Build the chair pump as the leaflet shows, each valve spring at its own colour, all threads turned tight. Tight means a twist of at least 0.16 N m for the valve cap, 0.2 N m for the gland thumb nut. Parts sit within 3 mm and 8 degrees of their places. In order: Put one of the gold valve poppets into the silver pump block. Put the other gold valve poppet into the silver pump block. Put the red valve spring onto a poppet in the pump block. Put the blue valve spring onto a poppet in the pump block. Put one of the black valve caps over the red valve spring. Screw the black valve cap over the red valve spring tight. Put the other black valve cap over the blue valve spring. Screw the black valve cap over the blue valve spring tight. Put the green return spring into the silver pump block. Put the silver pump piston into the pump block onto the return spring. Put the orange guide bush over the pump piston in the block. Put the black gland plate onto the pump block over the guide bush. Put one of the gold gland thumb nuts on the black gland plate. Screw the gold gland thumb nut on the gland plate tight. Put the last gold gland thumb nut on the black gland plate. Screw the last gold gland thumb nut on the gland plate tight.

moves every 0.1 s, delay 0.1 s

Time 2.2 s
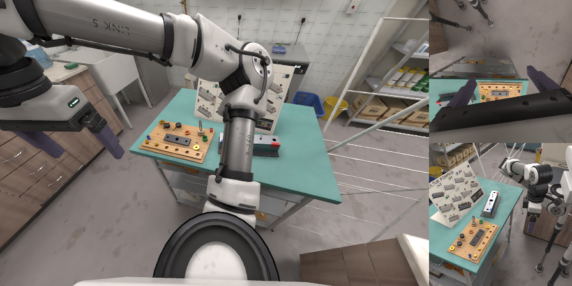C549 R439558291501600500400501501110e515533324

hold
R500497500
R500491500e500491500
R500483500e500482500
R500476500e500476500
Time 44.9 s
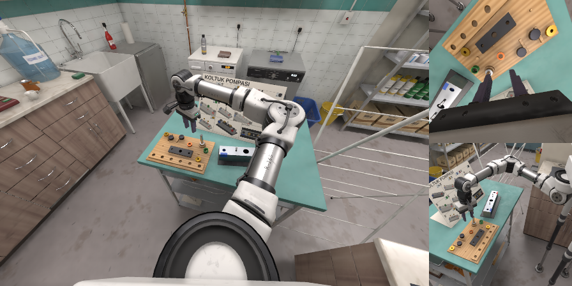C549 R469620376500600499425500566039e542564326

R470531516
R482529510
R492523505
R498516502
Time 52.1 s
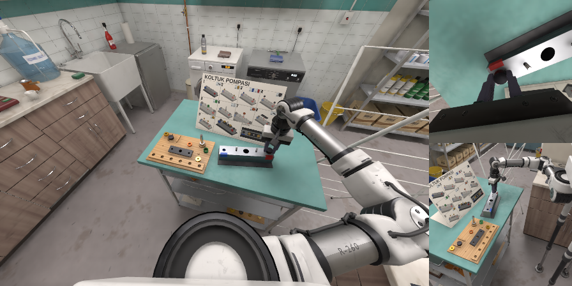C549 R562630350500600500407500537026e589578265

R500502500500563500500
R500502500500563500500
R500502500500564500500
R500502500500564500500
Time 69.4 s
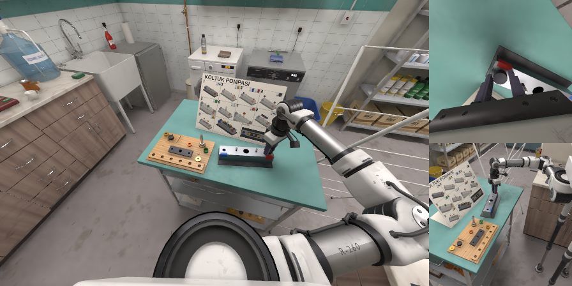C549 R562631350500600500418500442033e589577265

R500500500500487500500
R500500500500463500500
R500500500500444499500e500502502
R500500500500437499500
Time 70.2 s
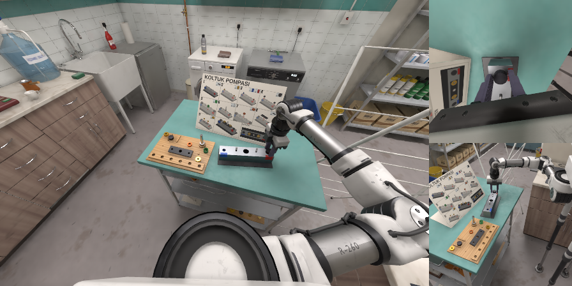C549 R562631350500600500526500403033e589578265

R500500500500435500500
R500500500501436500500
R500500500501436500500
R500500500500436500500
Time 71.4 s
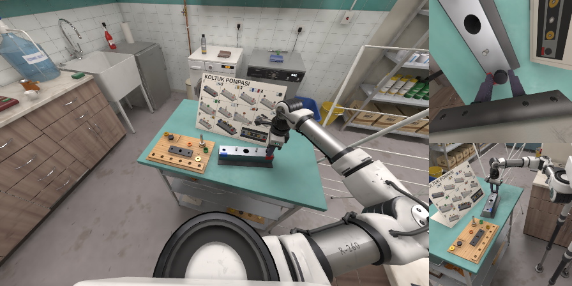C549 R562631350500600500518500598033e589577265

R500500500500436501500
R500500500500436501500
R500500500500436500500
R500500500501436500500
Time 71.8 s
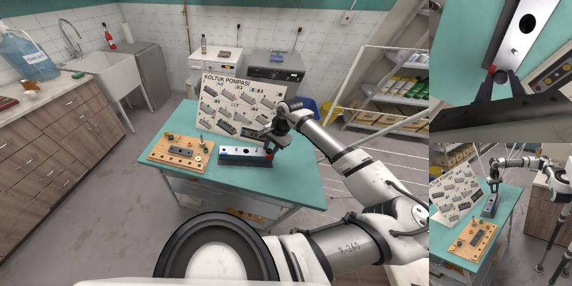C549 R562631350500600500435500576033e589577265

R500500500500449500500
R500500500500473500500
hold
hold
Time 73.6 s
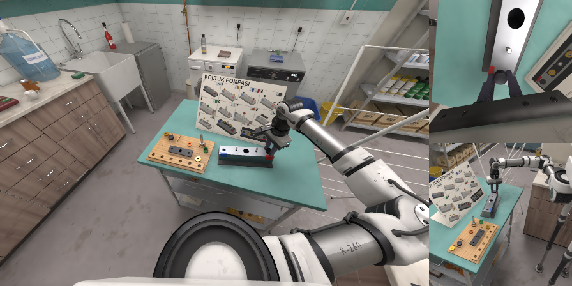C549 R562631350500600500471500596026e589575265

R500500500500564500500
R500500500500564500500
R500500500499564500500
R500500500499564500500
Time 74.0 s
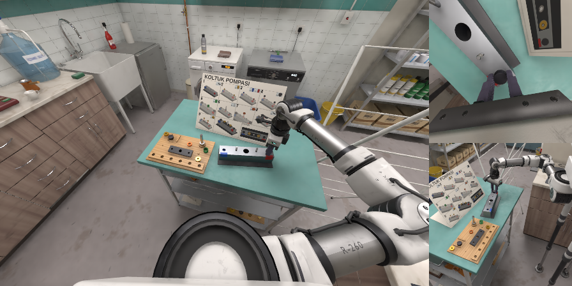C549 R562631350500600500557500582026e589574265

R500500500500564500500
R500500500500564501500
R500500500500564501500
R500500500500564500500
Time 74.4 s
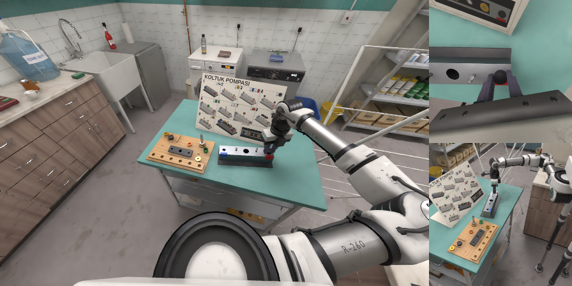C549 R562631350500600500600500507026e589572265

R500500500500565500500
R500500500500565501500
R500500500500564501500e502533500
R500500500500564500500
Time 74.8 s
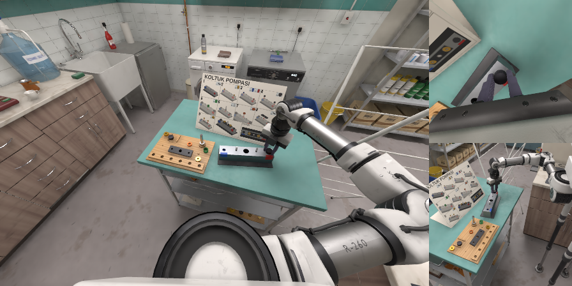C549 R562631350500600500567500426026e588569265

R500500500500564501500
R499500500500564500500e500501501
R500500500500564500500
R500500500500564500500
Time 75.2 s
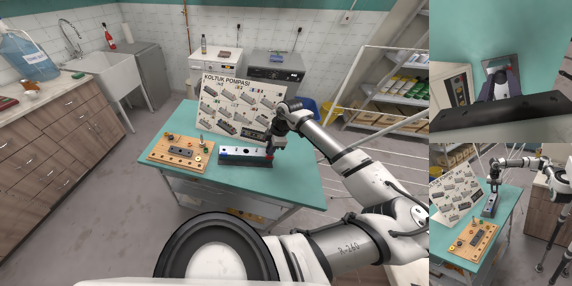C549 R562631350500600500484500401026e589578265

R500500500500564500500
R500500500500551500500
R500500500500527500500e500502501
hold
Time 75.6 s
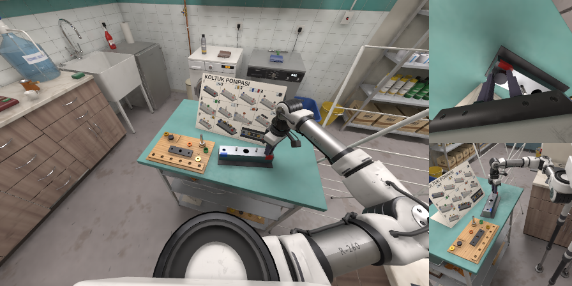C549 R562631350500600500420500440026e589577265

R500500500500501500500
hold
R500500500500500500510
R500500500500500500507
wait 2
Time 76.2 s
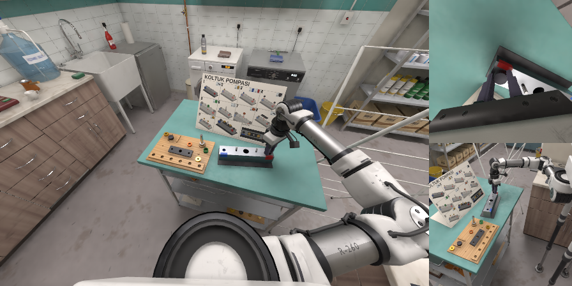C549 R562632350500600500418500442026e589578265

R500500500500496500500
R500500500500477500500
R500500500500456500500
R500500500500444500500
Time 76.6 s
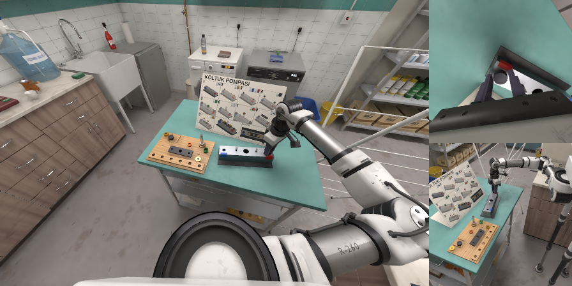C549 R562632350500600500426500433033e589578265

R500500500500441500500
R500500500500441500500e501502500
R500500500500441500500
R500500500500441500500
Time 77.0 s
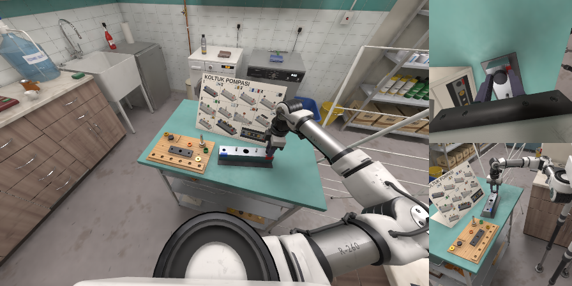C549 R562632350500600500496500400033e589578265

R500500500500441500500
R500500500500441500500
R500500500500441500500
R500500500500441500500
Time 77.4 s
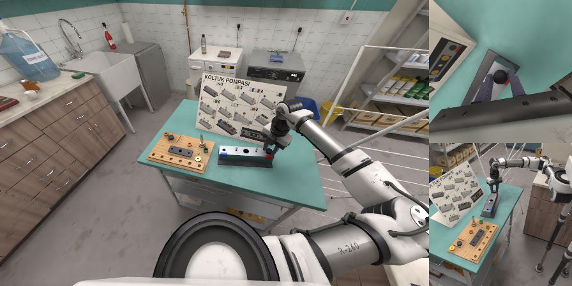C549 R562631350500600500571500430033e589577265

R500500500500441500500
R500500500501441501500
R500500500501441501500
R500500500500441500500
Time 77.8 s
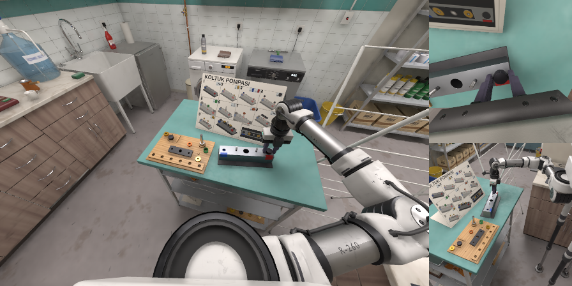C549 R562631350500600500600500505033e589577265

R500500500500441500500
R500500500500441500500
R500500500500441500500
R500500500501441500500
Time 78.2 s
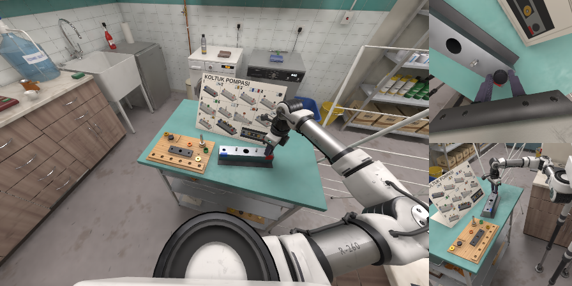C549 R562632350500600500564501577033e589577265

R500500500500445500500
R500500500500464500500
R500500500500485500500
hold
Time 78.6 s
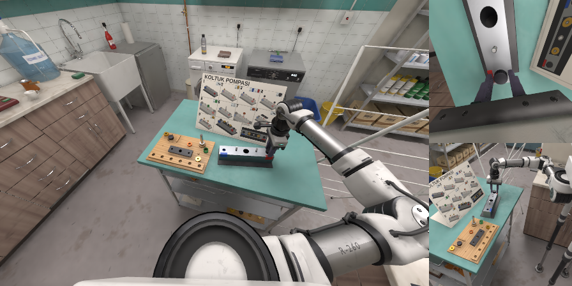C549 R562632350500600500498500600033e589577265

hold
R500500500500501500467
hold
R500500500500500500500
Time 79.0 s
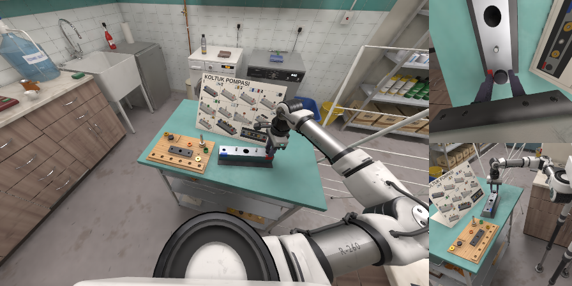C549 R562632350500600500496500600033e589577265

Re499508502
Re499508502
hold
R500500500500504500500
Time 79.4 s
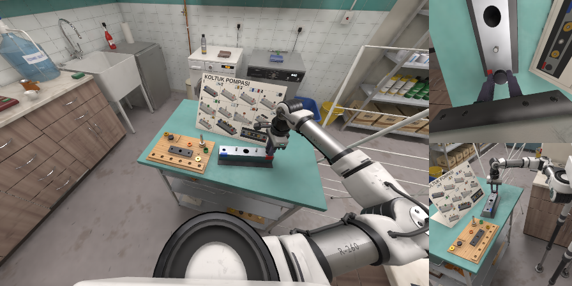C549 R562632350500600500496500600026e589578265

R500500500500524500500
R500500500500547500500
R500500500500559500500
R500500500500562500500
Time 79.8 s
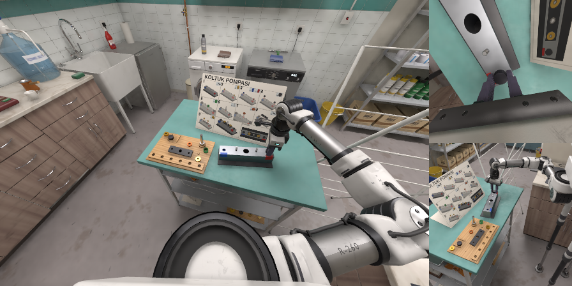C549 R562632350500600500538500592026e589578265

R500500500500562500500
R500500500500563500500
R500500500499562500500
R500500500499562500500
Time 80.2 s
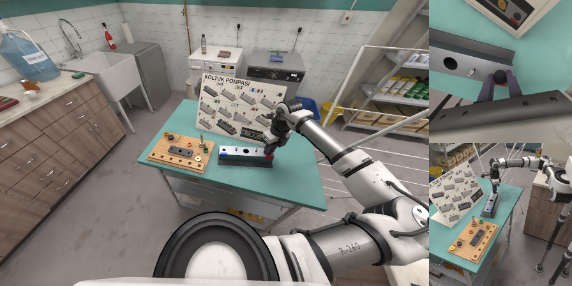C549 R562632350500600500595500530026e589577265

R500500500500562500500
R500500500500563500500
R500500500500563500500
R500500500500563500500
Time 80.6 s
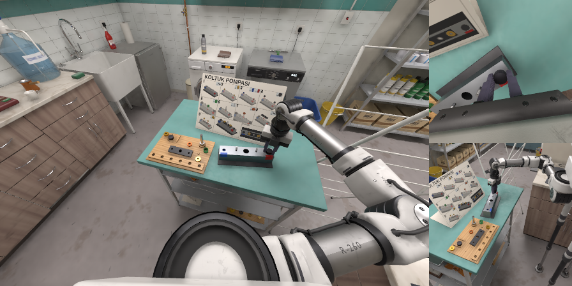C549 R562632350500600500585500447026e589575265

R500500500500562500500
R500500500500562500500
R500500500500562500500e501516500
R500500500500561500500
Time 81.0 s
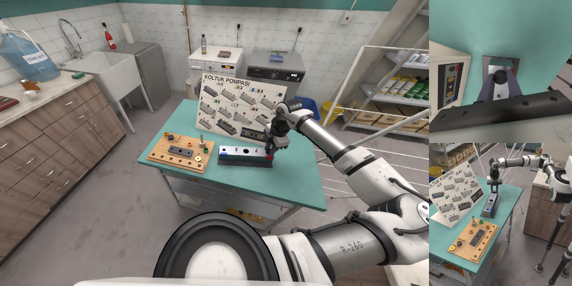C549 R562632350500600500514500401026e589574265

R500500500500554501500
R500500500500547500500
R500500500500542500500
R500500500500538500500e500501501
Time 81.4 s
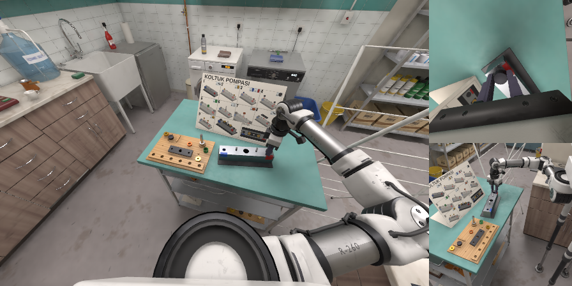C549 R562631350500600500446500416027e589578265

R500500500500526500500
hold
hold
hold
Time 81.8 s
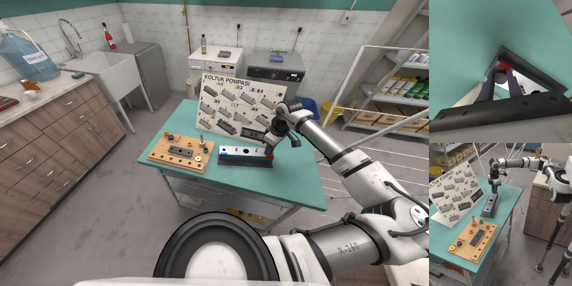C549 R562632350500600500425500434026e589578265

R500500500500501500513
hold
hold
hold
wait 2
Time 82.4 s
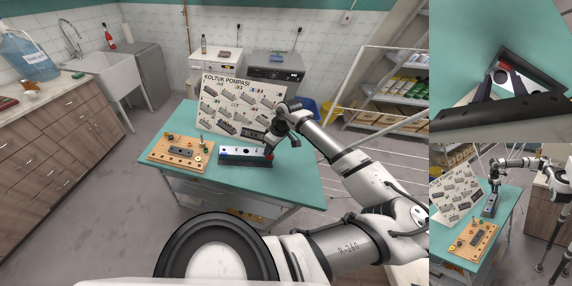C549 R562632350500600500424500435039e589578265

R500496500
R500489500
R496481501500496500500
R488474503500488500500
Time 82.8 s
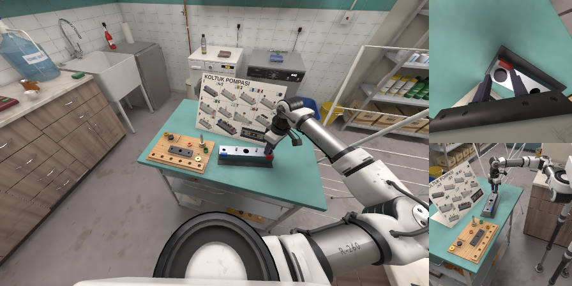C549 R562629350500600500424500435039e589577265

R475472507500476500500
R462476510500464500500
R454482512500457500500
R451487513500454501500e489498534
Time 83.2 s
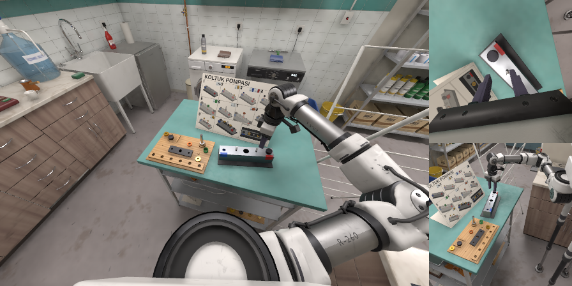C549 R551619353500600500454500411039e587572271

R451491514500453500500e488502535
R451494513500452500500
R450496513500452500500
R450498513500453500500
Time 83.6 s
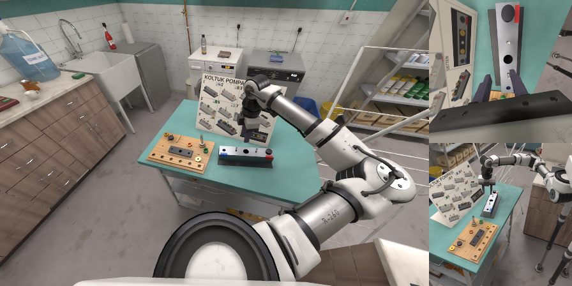C549 R531616358500600500519500402039e582571285

R450499514500453501500
R451500513500453501500
R451501513500453500500
R451502513501452500500e473506535
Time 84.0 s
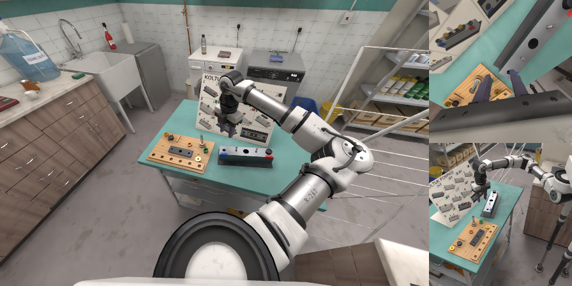C549 R511615364500600499576500434039e574571299

R451503513501452501500
R451505513500453501500
R451506513500453500500
R450506513501453500500
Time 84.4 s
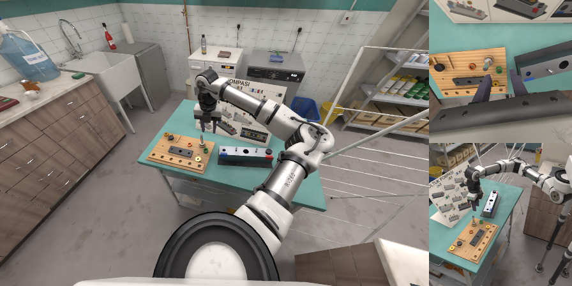C549 R491617369500600499600500495039e562573313

R451507513501452501500
R451508513501452501500
R451510513500453500500
R450512513500453500500
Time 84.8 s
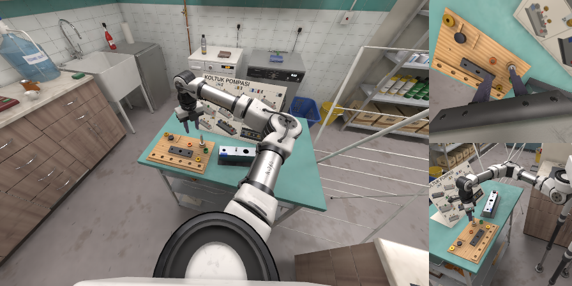C549 R471620375500600500581500559039e547574325

R451514513501453501500
R452517513501453501500e458511517
R456520511501457500500
R462523510501463500500
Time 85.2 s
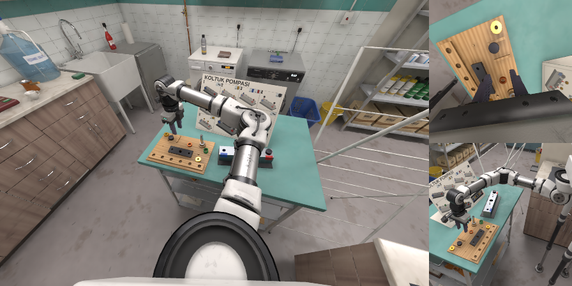C549 R451626380500600499528501596039e529577333

R474523507500474500500
R486520504500485501500
R494514502
R498507500501498500500
